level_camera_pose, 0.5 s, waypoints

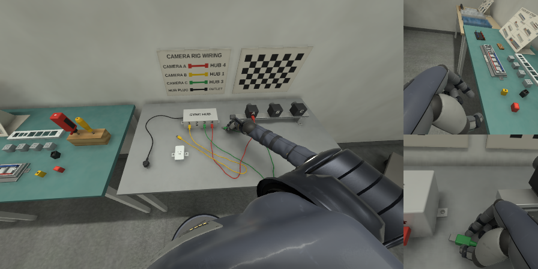R 168 678 566, -50 85 18, 34 0 94, 5, tips 15 31 125, 16 58 126, 6 43 74, -10 40 66, -21 39 59. L -635 439 24, -16 68 71, 98 0 21, 16, tips 15 -25 124, 15 -69 126, 6 -43 74, -10 -41 66, -21 -39 60. Base. Head -27 53. Camera 694, 0 80 60, 100 0 0
R542669391450585518534500594005t500500500i500500500m500500500r500500500l500500500 L341610256484568571598500521016t500500500i500500500m500500500r500500500l500500500 B500500500 E500500

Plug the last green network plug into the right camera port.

R542670391450585518534500594000t502519494i503482493m500500495r500500495l501501495 Lm500500499
